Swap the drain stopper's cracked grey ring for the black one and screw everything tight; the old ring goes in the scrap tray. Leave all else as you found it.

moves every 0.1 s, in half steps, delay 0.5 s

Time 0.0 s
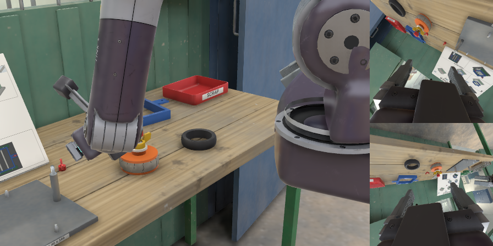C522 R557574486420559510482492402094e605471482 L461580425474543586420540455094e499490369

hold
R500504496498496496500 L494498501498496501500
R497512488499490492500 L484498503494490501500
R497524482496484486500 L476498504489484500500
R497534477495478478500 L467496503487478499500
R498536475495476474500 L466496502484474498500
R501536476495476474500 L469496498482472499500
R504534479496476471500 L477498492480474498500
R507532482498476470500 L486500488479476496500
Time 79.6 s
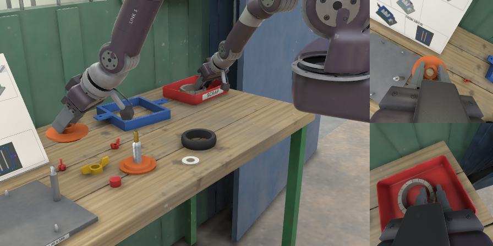C522 R514622634460571558582500557027e567534558 L431595471437573526539500592035e505496441

R504496498
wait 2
R501482497
R502466495
R501452482500498500500
R501448462500496500500
R499462435500492500500
R497480412497488499500
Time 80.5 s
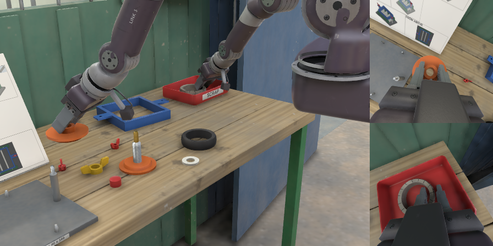C522 R515622634460571558582500557027e567533558 L431595471437573526539500592035e505496441

R495492398497486499500
R495498391500486500500
R497500390500486500500
R497500390497484499500
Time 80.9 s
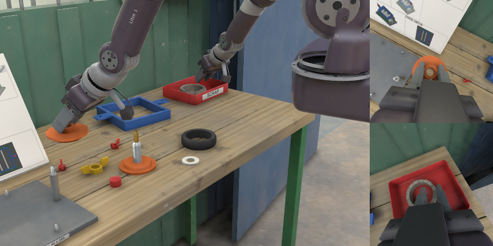C522 R515613630459571558581500558027e567523556 L431595472437573526539500592035e505496441

R494500389497482499500
R494500389500480500500
R496498389500478500500
R496498389498478501500
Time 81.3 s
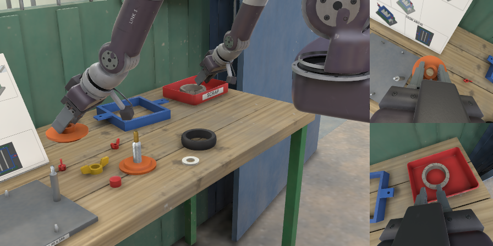C522 R514611605453571553575500566027e566511545 L431595471437573526539500592035e505496441

R496500389497478499500
R496502389497476499500
R495500387500474500500
R496500389500472500500
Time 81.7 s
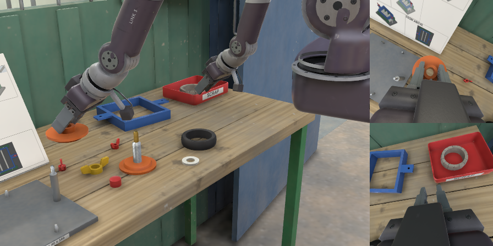C522 R513611581447571546565499576027e565506535 L431595471437573526539500592035e505496441

R496500393498472501500
R495500402498474501500
R499500426498480501500e486496471
R499498452498486501500e488496483
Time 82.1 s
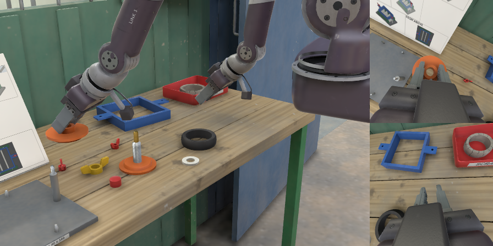C522 R512611557441572536551499586027e563503525 L431595471437573526539500592035e505496441

R499500477e492498492 Le503504501
hold
R504498498500498500500
hold
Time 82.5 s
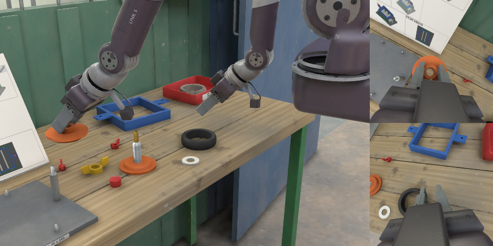C522 R511611535435572524534499594027e561501516 L431595471437573526539500592035e505496441

R502500499
R500508500
R498516501
R496528502
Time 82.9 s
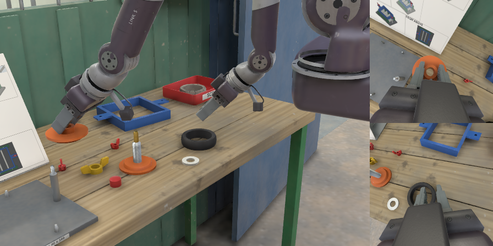C522 R510611531434572521530500595027e560501515 L431595471437573526539500592035e505496441

R499536503
R499536503
R500530500
R504520498
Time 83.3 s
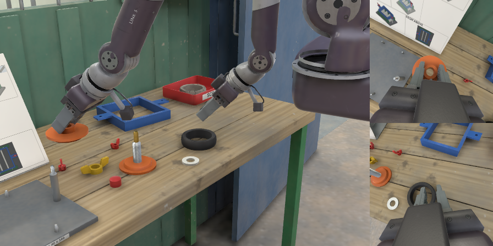C522 R510613531434572521530500595027e559503515 L431595471437573526539500592035e505496441

R504512498
hold
hold
R503498501500502500473
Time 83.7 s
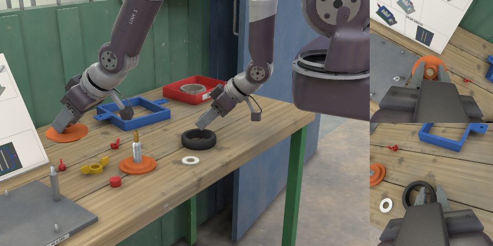C522 R509621531434572521530500595027e557511516 L431595471437573526539500592035e505496441

hold
hold
hold
hold
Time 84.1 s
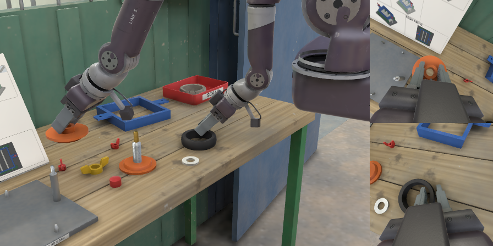C522 R509623531434572521530500595027e556513516 L431595471437573526539500592035e505496441

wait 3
R502500499
hold
hold
R502486499
R502468499
R500442500
R497424497500498500500
R483418486500494500500
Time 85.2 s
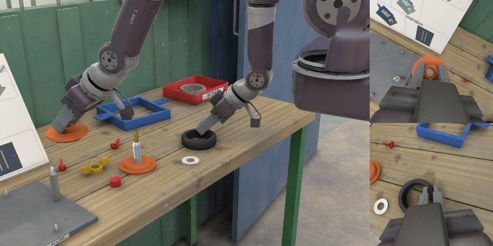C522 R509623531434572522531499595013e556513516 L431595471437573526539500592035e505496441

R467422475498490501500
R449436461498486501500
R435452449500484500500
R427470442500482500500
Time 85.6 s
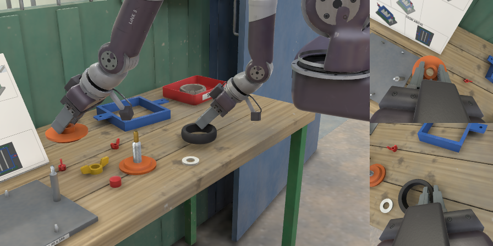C522 R509614531435573521530500595013e559502515 L431595471437573526539500592035e505496441

R425486436498480501500
R422492435499480503500
R425496436499482503500
R428498439498484501500
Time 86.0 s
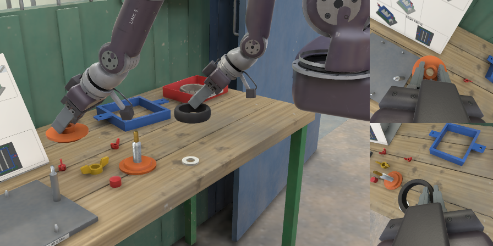C522 R500599524433573515522500598013e560491510 L431595471437573526539500592035e505496441

R435496445500486500500
R452496459500490500500
R469496474499494503500
R488496488
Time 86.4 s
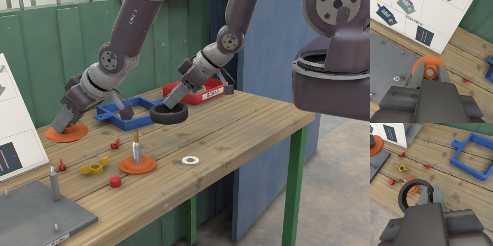C522 R483596510432573506508500600013e553493503 L431595471437573526539500592035e505496441

R500498496
hold
R503498501
hold
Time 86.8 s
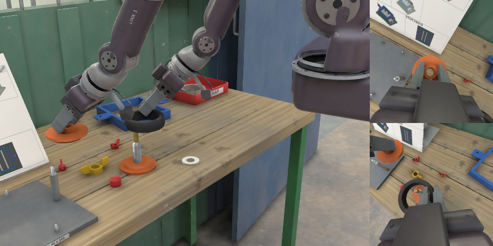C522 R470596500432573500500500600013e549497499 L431595471437573526539500592035e505496441

R498502501
R494510501
R491524499
R490540498
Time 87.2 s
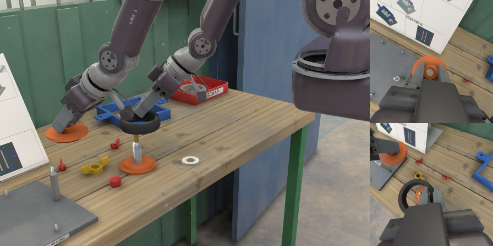C522 R469596499431572499499500600013e548497499 L431595471437573526539500592035e505496441

R495556498
R500566500
R503564501
R504556500
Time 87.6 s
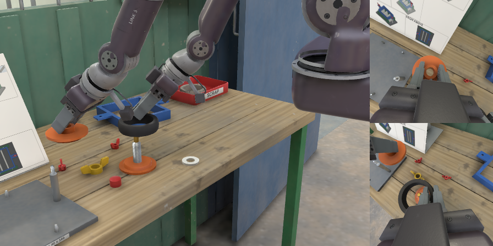C522 R467600499431573499499500600013e547500499 L431595471437573526539500592035e505496441

R506540499
R504526500
R504516500
R503508501500500500513
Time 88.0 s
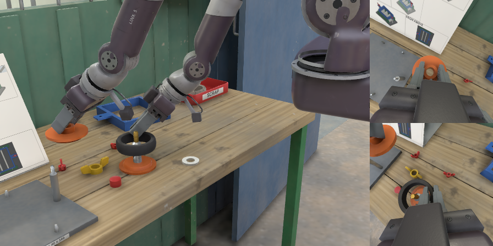C522 R466614498431573499499500600013e543513499 L431595471437573526539500592035e505496441

hold
hold
hold
hold
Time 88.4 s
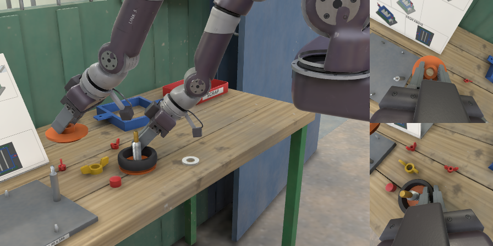C522 R466621498431572499499500600013e542519499 L431595471437573526539500592035e505496441

hold
R506484499
R511470500
R524452501
R535438500 L507496501
R533422501 L518496507
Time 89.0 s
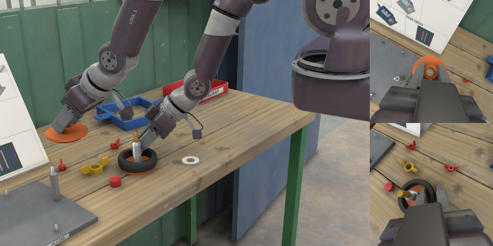C522 R466621498431573499499500600026e542520499 L431595471437573526539500592035e505496441

R528412499500500500504 L534498514500504500500
R532406497 L559500525500512500500
R541410494499498498508 L582502535500516500500
R561430489500496500500e558436497 L596502542501518502500
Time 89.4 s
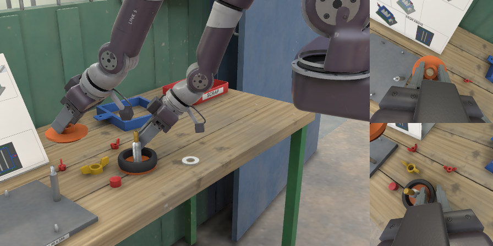C522 R470614498431572499499500600026e545509499 L431595471437573526539500592035e506496441

R581456485500496500507 L600502546501520502500
R584492484500496500500 L599502545500520500500
R576526485499494498507 L590504538501520497500
R556560489 L565504529502516499500
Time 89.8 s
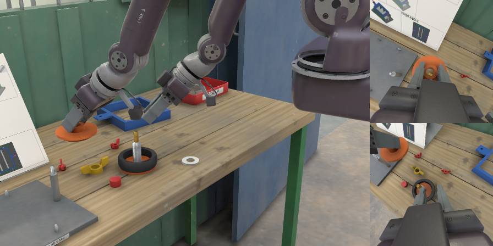C522 R477594498431572499499500600038e554490499 L440596475439573530544500590035e510493443

R538586492500498500506 L541502520500510500500
R527594493 L521500508
R524590494500498500500
R520568496 L504498500
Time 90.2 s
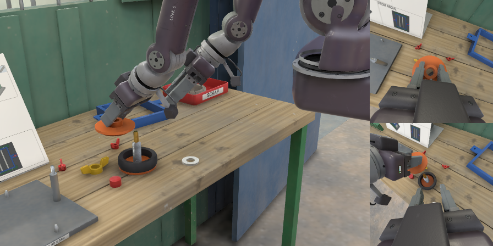C522 R494588495431572497496500600052e563484498 L462597485443573538556501583035e519490447

R514544498
R508520499
R504504500500500500503
hold
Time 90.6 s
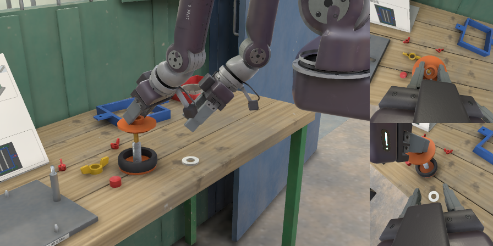C522 R500605493431573496494500600058e558496497 L469597488446573541561500579035e521490449

hold
hold
hold
R497506499 L499500498
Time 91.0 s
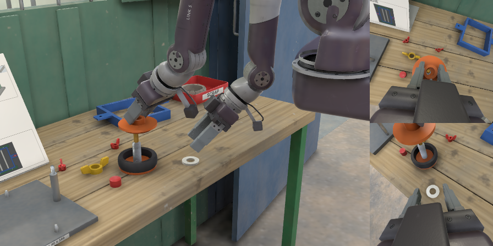C522 R503616493431573495493500600058e556506496 L469597488446573541561500579035e521490449

R493516499 L497506499
R488526498 L497518499
R486534497 L497532499
R488532498 L500542500
R493524499 L502546499
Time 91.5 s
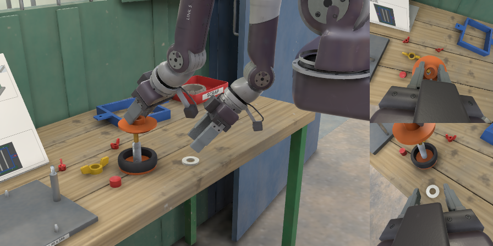C522 R503616493431573495493500600061e555506496 L469598488446573541561500579035e521490449

R500514500 L504544498
R502506499 L504540498
L504536500
L504530498
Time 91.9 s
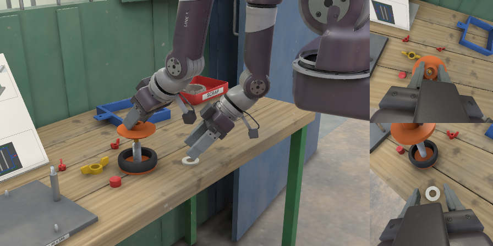C522 R500623492431573495493500600061e553514496 L468603488446573541561500579035e518497451

L502518499500502500500
L502508499
hold
hold
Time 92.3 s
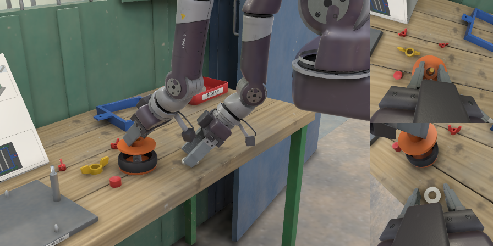C522 R499626492431573495493500600061e552516496 L468614488446573542561500579035e515505453

R503500501500500500469 L503500501500500500519
hold
hold
L502498499
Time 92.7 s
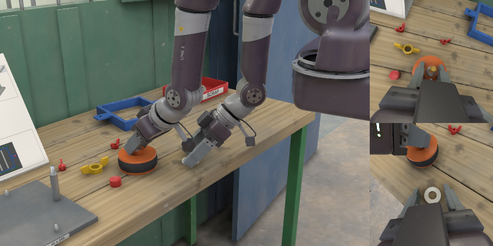C522 R499626492431573495493500600061e552516496 L468618488446573542562500579035e515508453

R502498499
hold
hold
hold
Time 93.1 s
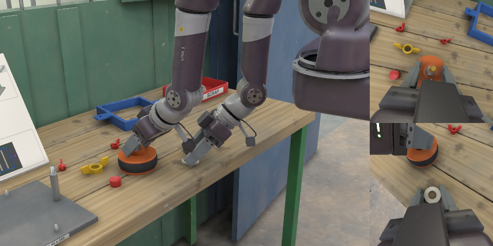C522 R499626492432573495493500600039e552516496 L468618488446573542562500579054e515508453

hold
L503498501
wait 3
L510488493
L522474484
L528458475499498498500
L529450470498496494500
L510446476495490487500e521442478
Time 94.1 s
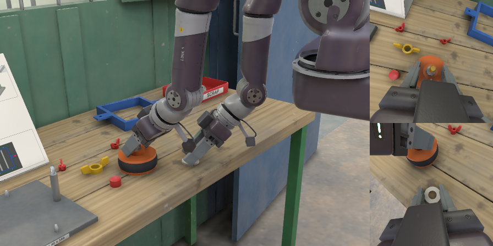C522 R499626492432573495493500600039e552516496 L468618488446573542562500579054e515508453

L484452487492486477500
L464460496490482472500
L452472499488480472497
L454484500490484476500
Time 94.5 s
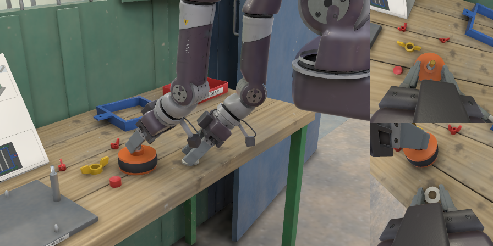C522 R499626492432573495493500600039e552516496 L473611484447574541561500579054e518499450

L462494499492486482500
L464496498493486483500
L466496502494488485500
L474500500495492489500
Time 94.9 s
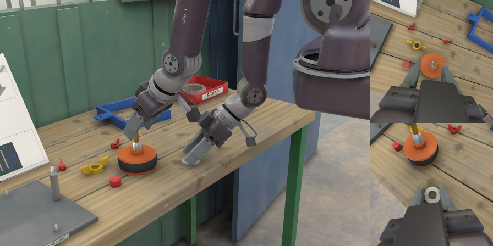C522 R499626492432573495493500600039e552516496 L468602482456584531551495586053e517489448

L478502494496492491500
L482504494496492491500
L483502501496494491500
L484504503496492491500
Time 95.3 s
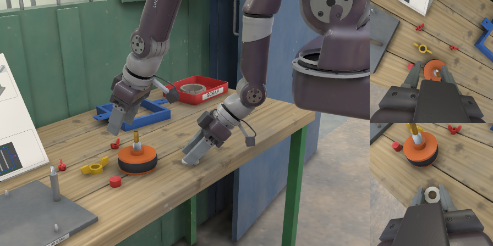C522 R499626492432573495493500600039e552516496 L459601482466592521540494591051e509489451

L478518500493488483500
L470538500490484476500
R500488500 L471552497486482473500
R500474500 L477558497485482476500
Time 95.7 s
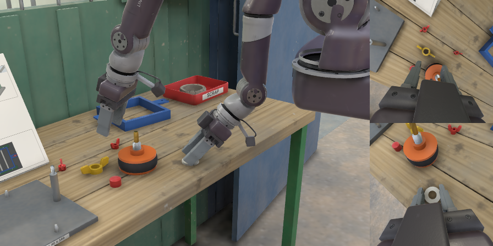C522 R499626492432573495493500600039e552516496 L454602482473595517534493594051e506491451

R502454499 L487546499490486482500
R502434499 L493530499493490488500
R490422498 L499512498498476494500
R474420496 L502502499500454500500
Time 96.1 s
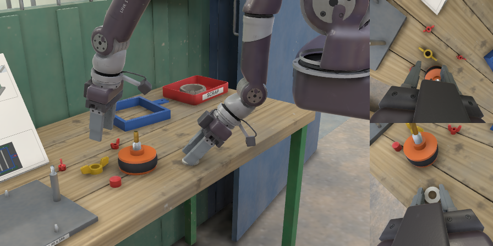C522 R499625492432573495493500600039e552515496 L448608482487599508523495597051e498504454

R456432493500498500500 L502498499500430500500
R435448491 L502500499500410500500
R422468490 L500500500503400501500
R415482489500498500500 L503498501503396501500
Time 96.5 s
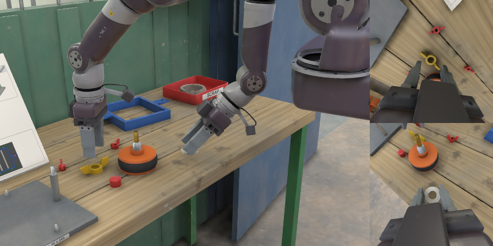C522 R499614492432573495493500600039e555503496 L445618482500600500512500599051e494517455

R417490488 L502496499500396500500
R423496487 L503496501500398500500
R443498489 L504498500500412500500
R465496493 L504498498500432500500
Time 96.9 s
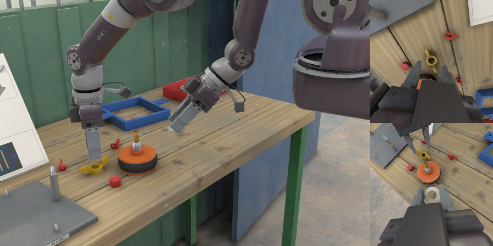C522 R487600491432573495492500600039e554496495 L445618482500600500454500589051e494518455

R483496496499498503500 L502498499501460502500
hold
hold
hold
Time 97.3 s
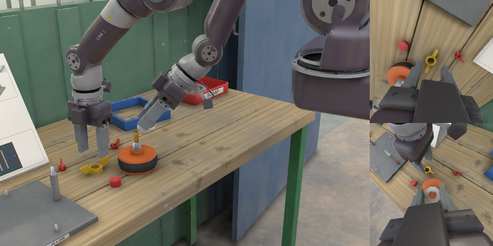C522 R469599488432573494492500600039e547500494 L445618482500600500405500531051e494518455

R503502501 L503500501500506500500
R505506502 L503506501500512500500
R507516501 L504512500500520500500
R507528501 L504518498500526500500
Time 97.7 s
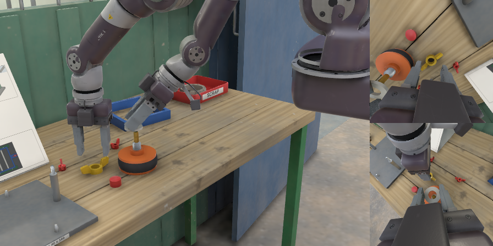C522 R465599487431572493491500600039e546502494 L445618482500600500400500506051e494517455

R505538502 L504524498500526500500
R503542501 L502526499500522500500
R504538500 L503530501500514500500
R504528500 L503528501
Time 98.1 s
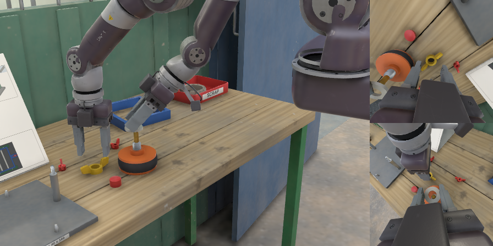C522 R465600487431572493491500600039e546503495 L445619482500600500401500513051e493519455

R504516500 L503520501
R503508501 L502512499
hold
hold
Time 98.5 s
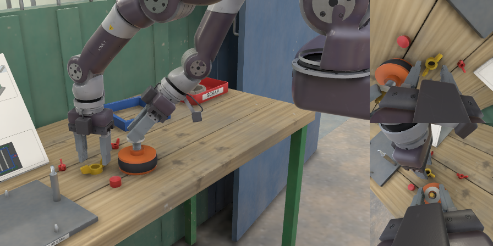C522 R466609487432573493491500600039e544510494 L445625481500600500405500531051e493525455

L503498501
R503500501502500499540 L503498501500500500460
L503498501500502500460
R502498499500500500500 L502498499500500500460
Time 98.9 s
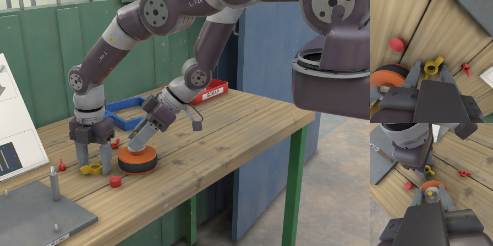C522 R466613487431572493491500600039e544513494 L445629481500600500405500531051e493529455

L502498499500500500490
L502498499500500500490
L503498501500500500490
hold
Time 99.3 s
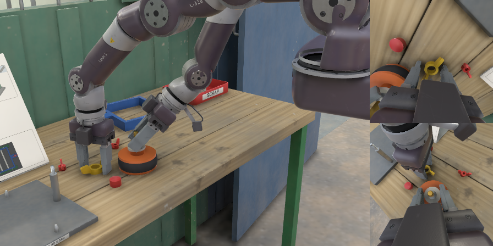C522 R466613488431572494491500600072e544513494 L445630482500600500405500532037e493529455

hold
R518496501500500500507 L504482498
R536496504499500503514 L504462498
R556502504498502512500 L504434500
R568510506498502516500 L506412499500502500500
R559514505500500515500 L512408502498508501500
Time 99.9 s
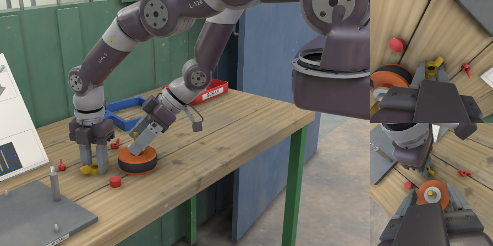C522 R466613487431573494491500600079e543513494 L445630482501600500405501532031e493529455

R538514503499500513500 L517420504497516499500
R520508502499500509500 L524436505499526498500
L531452506500534500500
R502500499 L538466508500536500500
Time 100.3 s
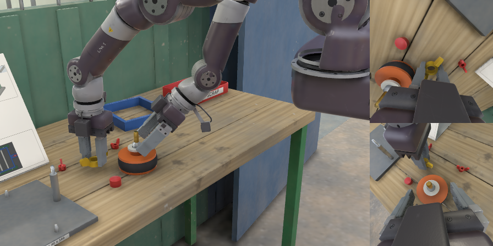C522 R473613488429570494491500600093e546511494 L445622482500600501405500532031e493521455

L543476508499538498500
L545486509499538498500
L548494510499536498500
L548498510500536500500
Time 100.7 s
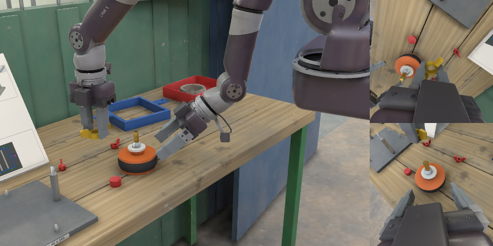C522 R482616489423563493491500600093e549514495 L448605482500600500410500543031e496504455

L548500510500538500500
L545504509500536500500
L541508509500532500500
L531508506500524500500
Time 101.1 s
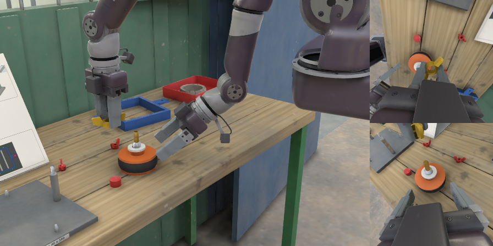C522 R482616489422563493491500600093e549515495 L458600484500600501428500569031e502495456

L521506504500516500500
hold
hold
hold
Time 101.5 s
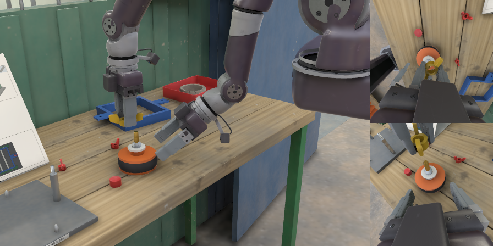C522 R482616489422563493491500600093e549515495 L468601486500600501450499587031e507492459

R498504501 L502504499
R493512499 L503512501
R486522497 L501526502
R480530498 L501538502
